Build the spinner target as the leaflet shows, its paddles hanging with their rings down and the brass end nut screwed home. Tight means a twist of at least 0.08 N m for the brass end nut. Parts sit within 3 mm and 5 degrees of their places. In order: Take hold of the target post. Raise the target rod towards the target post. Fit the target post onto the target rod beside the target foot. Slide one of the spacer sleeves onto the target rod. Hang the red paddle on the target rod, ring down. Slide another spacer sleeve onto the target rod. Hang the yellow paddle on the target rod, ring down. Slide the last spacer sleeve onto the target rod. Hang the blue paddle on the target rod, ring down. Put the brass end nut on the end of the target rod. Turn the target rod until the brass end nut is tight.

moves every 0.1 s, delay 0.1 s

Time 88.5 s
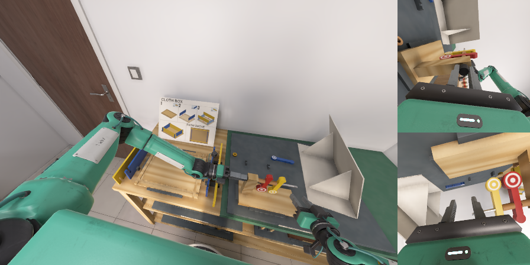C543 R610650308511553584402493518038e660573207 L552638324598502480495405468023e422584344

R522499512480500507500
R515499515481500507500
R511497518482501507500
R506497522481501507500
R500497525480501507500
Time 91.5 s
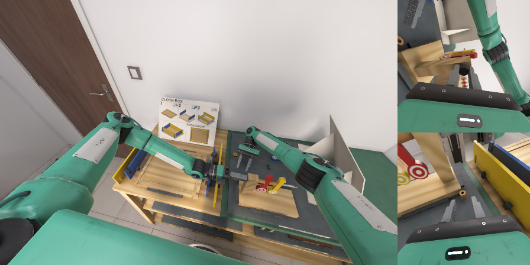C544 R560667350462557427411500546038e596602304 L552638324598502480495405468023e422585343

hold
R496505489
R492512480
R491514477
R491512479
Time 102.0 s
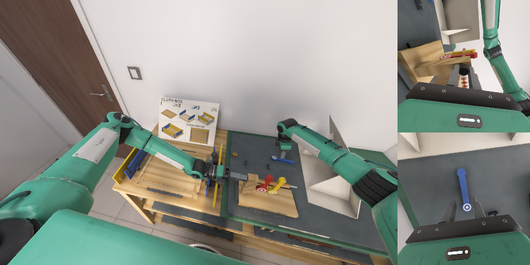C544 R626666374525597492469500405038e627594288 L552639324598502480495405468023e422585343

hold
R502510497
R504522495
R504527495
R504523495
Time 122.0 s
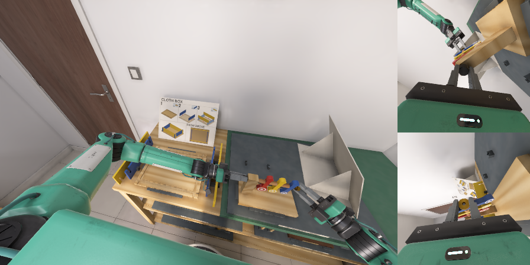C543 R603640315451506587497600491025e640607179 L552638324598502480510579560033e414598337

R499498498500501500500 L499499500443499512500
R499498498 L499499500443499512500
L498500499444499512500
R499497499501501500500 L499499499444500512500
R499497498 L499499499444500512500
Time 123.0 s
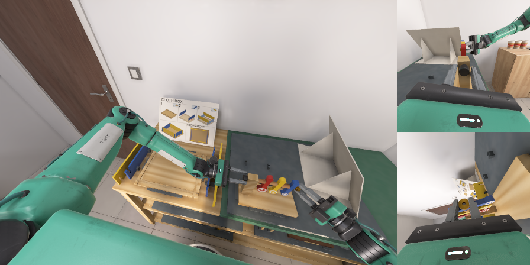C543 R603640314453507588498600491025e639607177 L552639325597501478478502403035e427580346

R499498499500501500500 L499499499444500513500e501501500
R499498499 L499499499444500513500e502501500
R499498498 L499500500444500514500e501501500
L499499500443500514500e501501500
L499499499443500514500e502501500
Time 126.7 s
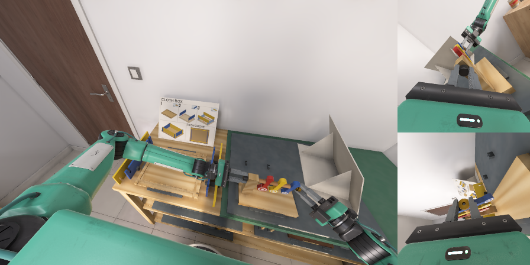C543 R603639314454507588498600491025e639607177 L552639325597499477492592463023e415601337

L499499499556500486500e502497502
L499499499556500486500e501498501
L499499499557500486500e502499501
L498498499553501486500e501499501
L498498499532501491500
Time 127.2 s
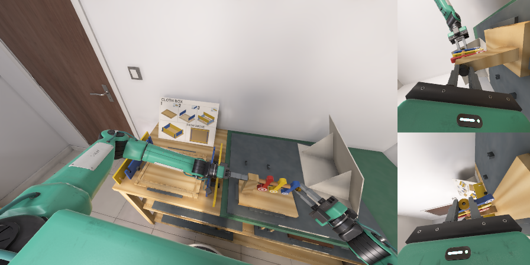C543 R603639314454507588499600491025e639607177 L552639325597500477515576563023e415600337

L499499499512501496500
hold
hold
L498498498476500505512
L498498498452500511500
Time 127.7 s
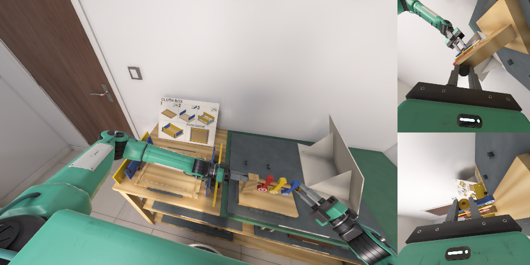C543 R603639314454507588499600491025e639607177 L552639325597500477517566573024e415600337

L499499499444501514500e516473514
L499500500444501514500
L499499500444500514500
L498499499444500514500
L499499499444500514500
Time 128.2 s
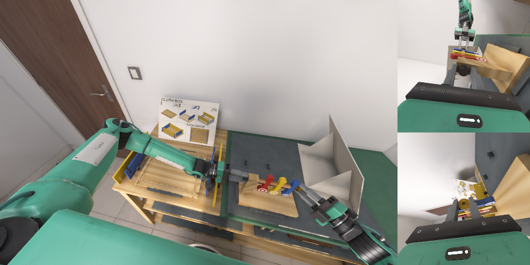C543 R603639314454507588498600491025e639607177 L552638325597500477495597477035e422587343

L499499499444500514500
L499499499444500514500
L499499499444500514500e509491503
L499499499444500514500e504498501
L498499499444500514500e504497501
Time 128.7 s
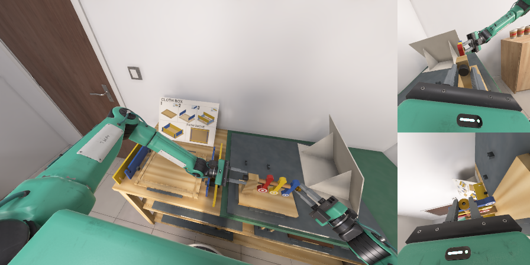C543 R603639314454507588498600491025e639607177 L552638325597500477477523405035e427580345

L498499499444500514500e501500500
L499499499444499514500
L499499499444499514500e501501500
L500498499444500514500e498504499
L498500499444500514500e501501500
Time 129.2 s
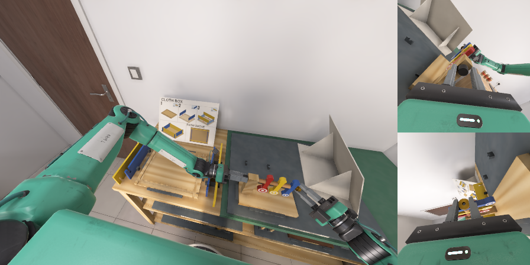C543 R603639314454507588498600491025e639607177 L552638325597500477485424437035e428580345

L498499500444500514500e501500500
L499499499443500514500e504497501
L499499500447500513500e501500500
L499499499468500508500
L498499499489500503500
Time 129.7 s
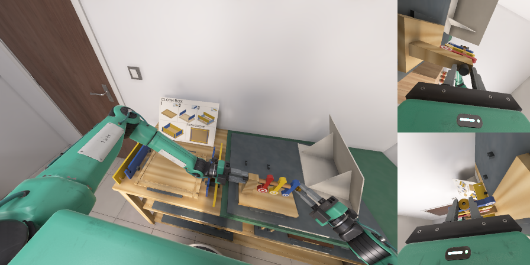C543 R603639314454507588498600491025e639607177 L552639325597499477507405531035e428580345

L499498499
hold
L499500499504500499482
L499499499524500494500
L499499499545500488500
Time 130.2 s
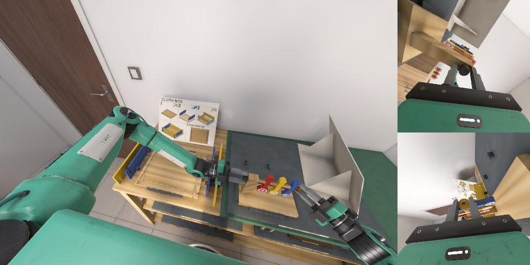C543 R603639314454507588498600491025e639607177 L552639325597500476506404529023e427581345

L499499499554500486500
L499499499556500485500
L499499499557500485493
L499498499556500485500
L499498499556500485500
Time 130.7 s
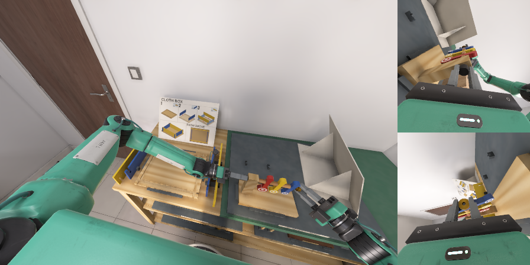C543 R603639314454507588498600491025e639607177 L552639325597501477484428433023e419591341

L499498499556500484500e487526488
L499498499556501484500
L499498498556501485500e496512494
L499499498556501485500e501503499
L499499498556501486500e503497502
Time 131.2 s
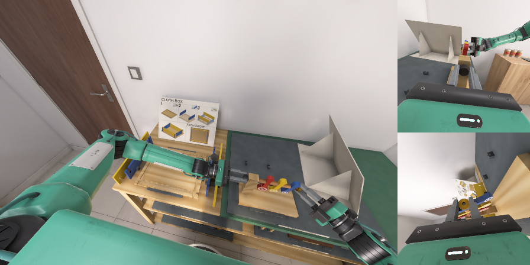C543 R603639314454507588498600491025e639607177 L552639325597500478479529407023e415600337

L499499499557501486500e502498502
R498498500 L499499499557501486500e502499501
L499499499556501486500e503497502
L499499498556501486500e503497502
L499499498557501486500e503497502
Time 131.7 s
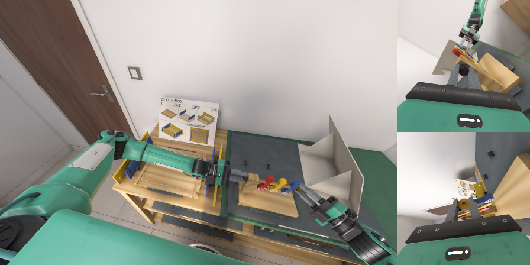C543 R603639314454507588498600491025e639607177 L552638325597499477497598483023e415600337

L500499498557500486500e502499501
L500499499556500486500e501500500
L499499499552500487500e501501500
L499499499533500491500
hold
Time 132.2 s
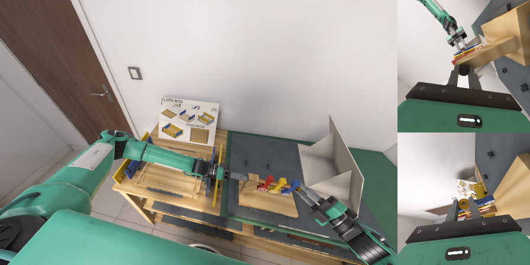C543 R603639314454507588499600491025e639607177 L552638325597500477517566573023e414601337

L500499499502500499500
hold
hold
L499499499476501506512
L499499499452501512500
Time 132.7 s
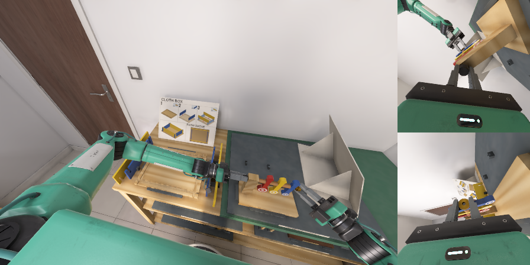C543 R603639314454507588499600491025e640607177 L552638325597500477518566573023e415599338

L500499499445500514500
L499499499444500514500
L498499499444500513500
L498499500444500514500
L499499499444500514500
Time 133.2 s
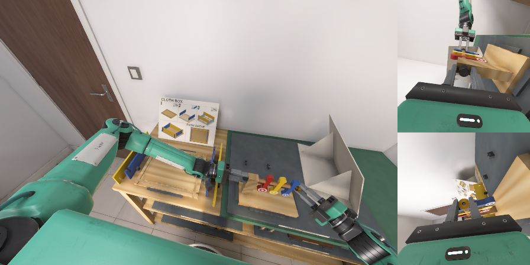C543 R603639314454507588499600491025e639607177 L552638325597499477495597477035e422587343

L499499499444500514500
L499499499444500514500e518479507
L499499499445500514500e511487504
L499499499444500514500e504497501
L498499499444500514500e500501500
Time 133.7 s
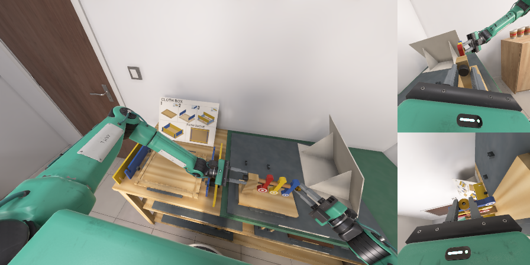C543 R603639314454507588498600491025e639607177 L552639325597499477477523405035e428580346

L498499499444500514500e501500500
L499499499444500514500e501500500
L499499499444500514500e500500500
L499499499444500514500e501500500
L499499500443500514500e500500500
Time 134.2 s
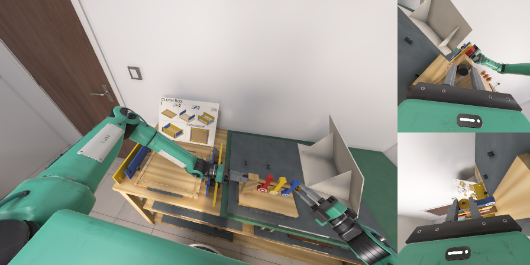C543 R603639314454507588498600491025e639607177 L552638325597499477484424437035e428580345

L499499500444500514500e501500500
L499499499444500514500e502497501
L499499499448500513500e500501500
L499499499467500509500
hold
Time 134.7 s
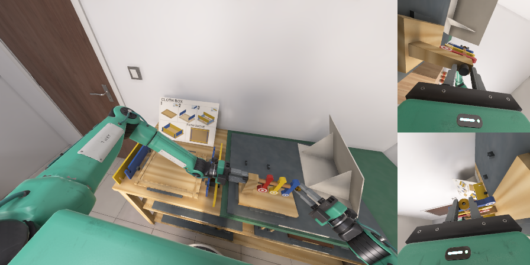C543 R603639314454507588498600491025e639607177 L552638325597499477507405531035e428580346

hold
hold
L499499499524500494483
L499499499547500488500
L498499499556500485500
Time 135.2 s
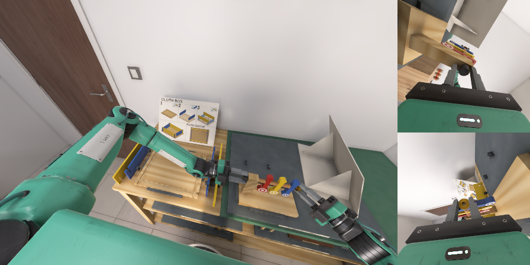C543 R603639314454507588498600491025e639607177 L552638325597500477503401511023e425583345

L498499499557500485500
L499499499556500485500e485523491
L499499499556500485492
L499498499556500485500
L499498499556500485500
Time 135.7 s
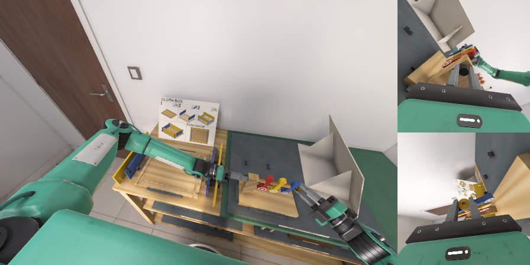C543 R603639314454507588499600491025e639607177 L552639325597500477481445419023e417594340

L499498499556501485500
L499498498556501485500e497510495
L499499498556501485500e500504498
R499499499 L499499498556501485500e502499501
L499499499556501486500e503498502
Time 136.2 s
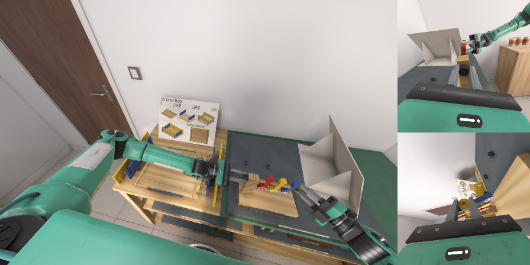C543 R603639314454507588498600491025e639607177 L552639325598500478481550415023e415601337

L499499499556501486500e502497502
L498499498557501486500e502497502
L498499498557501486500e502498501
L499499499556501486500e501499501
L499499499557501486500e502499501
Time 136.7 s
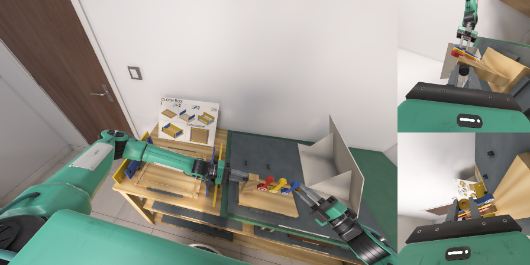C543 R603639314453507588498600491025e639607177 L552639325597499477502600505023e415600337

L499499499557500486500e502498501
L499499499552500487500e502498501
L499499499532501491500
R499498499 L499499499512501496500
hold
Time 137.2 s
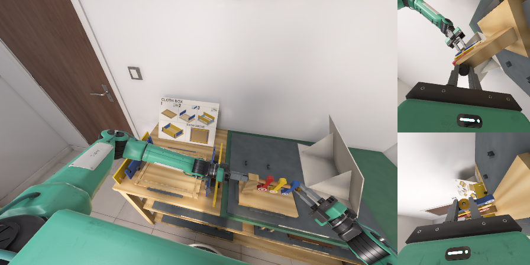C543 R603639314454507588499600491025e639607177 L552639325597500477518563576023e415600337

hold
L499499498476501506512
L499499498452501511500
L499499499444500513500
L499499500444500514500
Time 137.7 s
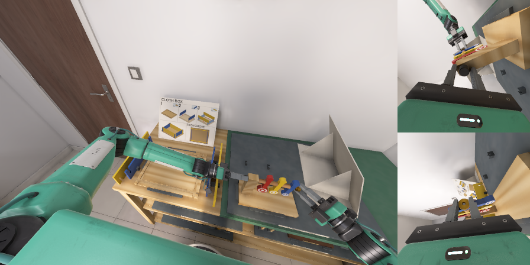C543 R603639314454507588499600491025e639607177 L552639325597499477510591540035e418595340

L498499499445500514500
L498499499444500514500
L499499499444500514500e517477509
L499499500444500514500
R499499499 L499499499444500514500
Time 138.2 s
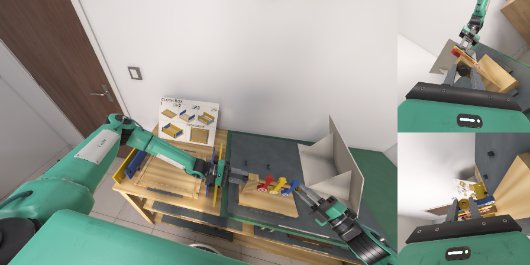C543 R603639314454507588499600491025e639607177 L552639325597500477486578439035e426583345

L499499499444500514500e509491503
L499499499444500514500e504498501
L498499499444500514500e503498501
L499499499444500514500e501500500
L499499499444500514500e502500500
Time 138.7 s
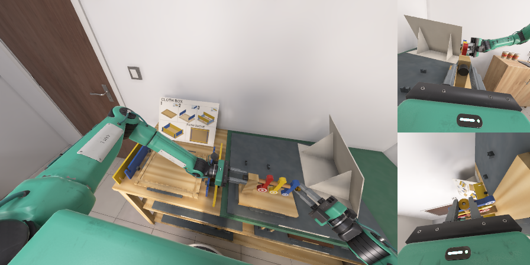C543 R603639314454507588498600491025e639607177 L552638325597500477477480405035e428580346

L499499499444500514500e501500500
L499499499444500514500e500501500
L499499500443499514500e501501500
L499499500444499514500e500500500
L499498499444500514500e504497501
